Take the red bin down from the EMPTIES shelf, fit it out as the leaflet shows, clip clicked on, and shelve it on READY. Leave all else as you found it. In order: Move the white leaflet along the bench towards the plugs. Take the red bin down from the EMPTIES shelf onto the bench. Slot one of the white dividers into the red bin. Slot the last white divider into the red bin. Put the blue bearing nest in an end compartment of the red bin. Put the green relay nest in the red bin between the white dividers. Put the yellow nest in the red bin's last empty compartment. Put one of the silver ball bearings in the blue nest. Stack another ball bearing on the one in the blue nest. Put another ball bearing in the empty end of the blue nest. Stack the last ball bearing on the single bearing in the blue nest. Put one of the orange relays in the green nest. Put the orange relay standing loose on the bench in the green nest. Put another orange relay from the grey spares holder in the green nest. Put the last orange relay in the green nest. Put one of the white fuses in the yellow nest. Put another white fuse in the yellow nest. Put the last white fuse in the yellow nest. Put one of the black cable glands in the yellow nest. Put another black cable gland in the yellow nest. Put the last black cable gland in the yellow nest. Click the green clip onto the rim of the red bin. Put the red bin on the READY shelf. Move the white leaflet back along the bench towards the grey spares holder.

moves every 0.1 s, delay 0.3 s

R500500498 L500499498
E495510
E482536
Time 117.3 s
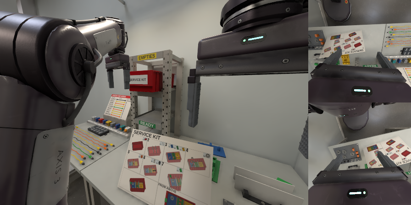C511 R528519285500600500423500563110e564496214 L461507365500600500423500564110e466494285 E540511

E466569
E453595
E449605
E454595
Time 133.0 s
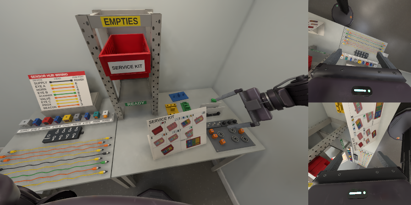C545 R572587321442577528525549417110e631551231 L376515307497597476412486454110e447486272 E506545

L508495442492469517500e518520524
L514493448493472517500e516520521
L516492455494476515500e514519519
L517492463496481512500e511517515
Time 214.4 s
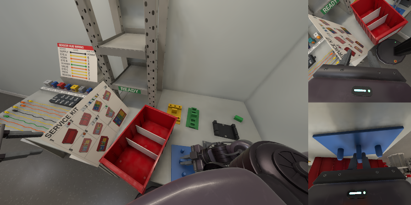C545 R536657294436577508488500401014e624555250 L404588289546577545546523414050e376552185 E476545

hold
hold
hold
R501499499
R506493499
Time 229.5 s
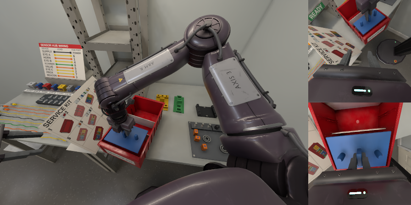C545 R464624316500600499594499465014e531522323 L404588289546577545546523414050e377552185 E476545

R502528499
R501528499
R502527500
R502525499
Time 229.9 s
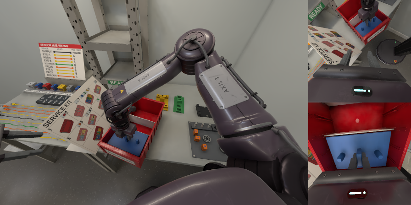C545 R464637316500600499594499465014e527528325 L404588289546577545546523414050e377552184 E476545

R502520499
R501514499e492509499
R501512500e494506499
R502511500
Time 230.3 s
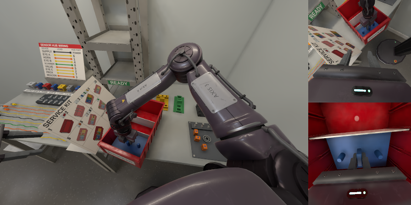C545 R464650316500600499594499465014e524537326 L404588289546577545546523414050e377552184 E476545

R501506499
R501501499
hold
hold
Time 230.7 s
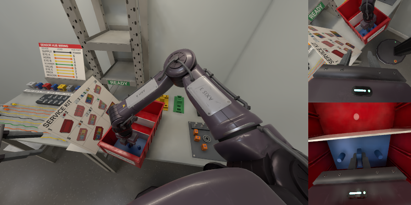C545 R464656316500600499594499465014e522540326 L404588289546577545546523414050e377552184 E476545

R502499499500500500516
hold
hold
hold
hold
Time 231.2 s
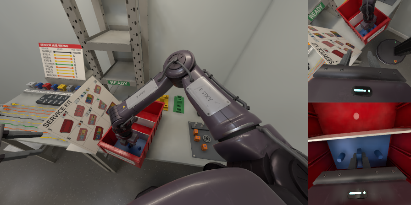C545 R464657316500600500594500465014e522540326 L404588289546577545546523414050e377552184 E476545

hold
R501490500
R501473500
R501460499
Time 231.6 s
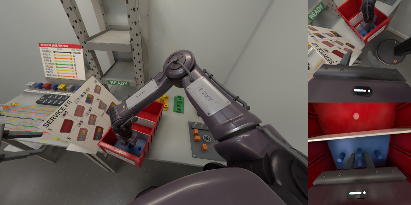C545 R464657316500600500594500465030e522540326 L404588289546577545546523414050e377552184 E476545

R501457499
R501458499e508474494
R501458500
R501460500
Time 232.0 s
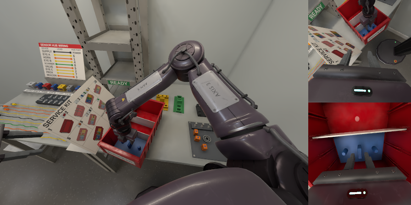C545 R464644316500600500594500465030e525534326 L404588289546577545546523414050e377552184 E476545

R501464500
R502473499
R502482499
R501490499
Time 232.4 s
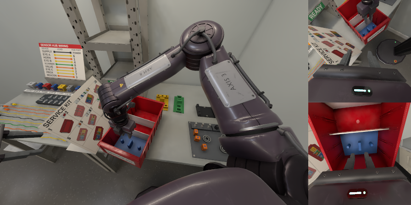C545 R464626316500600500594500465030e530523324 L404588289546577545546523414050e377552184 E476545

R501496500
hold
hold
hold
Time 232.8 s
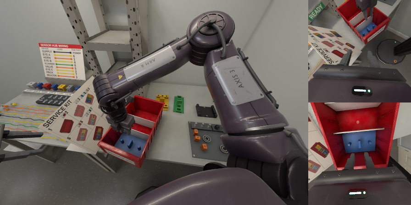C545 R464620316500600500594500465030e532519322 L404588289546577545546523414050e377552185 E476545

B503503500
B511510499
B522520498
B532528497
B538534497
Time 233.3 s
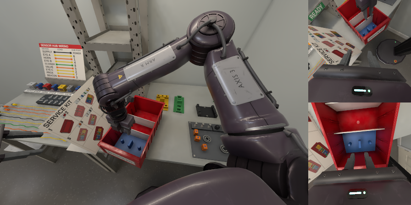C545 R464619316500600500594500465030e532519322 L404587289546577545546523414050e377552185 E476545

B541537497
B539535497
B534530497
B525522498
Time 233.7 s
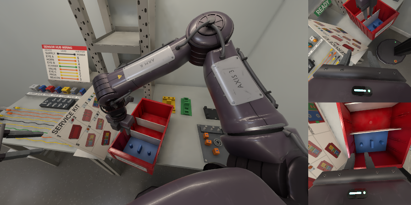C545 R463620317500600499594500465030e535519321 L404588289546577545546522414050e380552184 E476545

B514513499
hold
hold
hold
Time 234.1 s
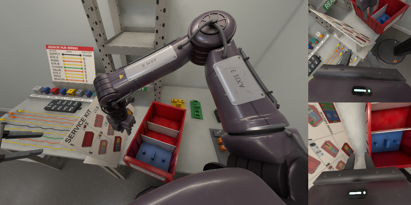C545 R465620316501600499594499465030e536519321 L405588288546576545546522414050e380552183 E476545

hold
hold
hold
hold
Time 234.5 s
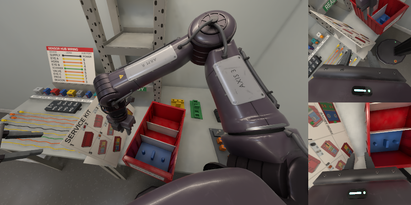C545 R464619316500600500594500465030e532519323 L404587289546577545546523414050e376552185 E476545

hold
hold
hold
R516489517500509500500
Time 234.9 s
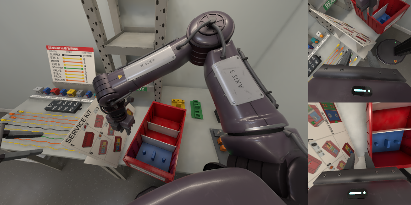C545 R464620316500600499594499465030e533519322 L404588289546577545546522414050e378552184 E476545

R533480535500518500510
R545484540500519500500
R551493537500518500500e544500502
R553499534500517500500e543501499
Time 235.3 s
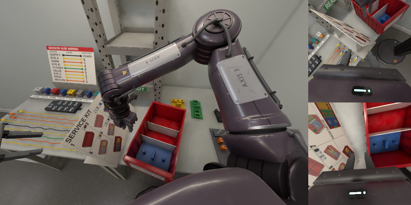C545 R469616322500600500590500457030e536519323 L404588289546576545546523414050e378552185 E476545

R553501532500516500500
R553503531500515499500
R553504532501515499500
R553506532501515500500e534508493
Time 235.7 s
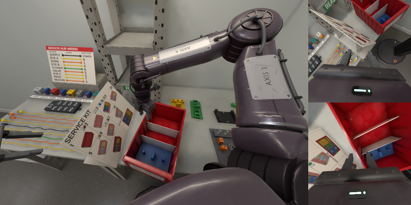C545 R490614338500600499575500434040e556518323 L404588289546577545546523414050e377552184 E476545

R554507531500515500500
R554508530500515499500
R554509530500515499500
R553510530501515500500
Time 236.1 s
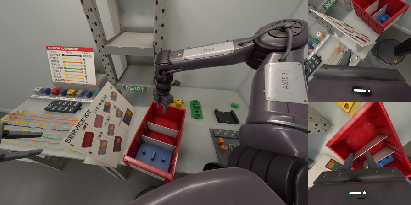C545 R513616352500600500557500418040e575522321 L404588289546577545546523414050e377552184 E476545

R553511529501514500500
R553512528500514499500
R553512529500515499500e510519500
R552514529501515500500e508520501
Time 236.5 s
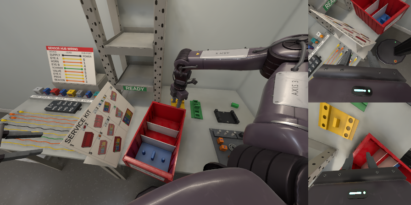C545 R537621366499600500537500407040e587528317 L404588289546577545546523414050e377552184 E476545

R552516528501515500500e503517503
R552517527501516499500e497517507
R549520526500516499500
R541522523501515500500
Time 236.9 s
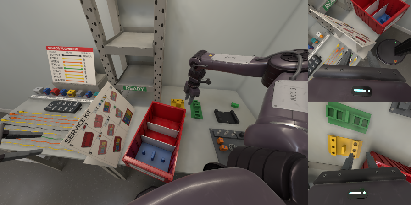C545 R560627379499600499515499401040e593536316 L404588289546577545546523414050e377552184 E476545

R532521518501513500500e488519511
R521517511501510500500
R511512505501506499500
R504506502501503499500
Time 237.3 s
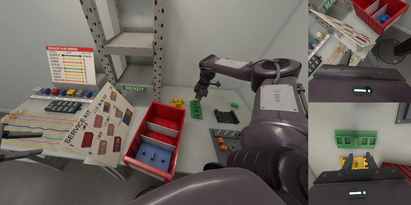C545 R580636391500600499491499400040e590543320 L404588289546577545546523414050e376552184 E476545

R501503500500502500500
hold
hold
hold
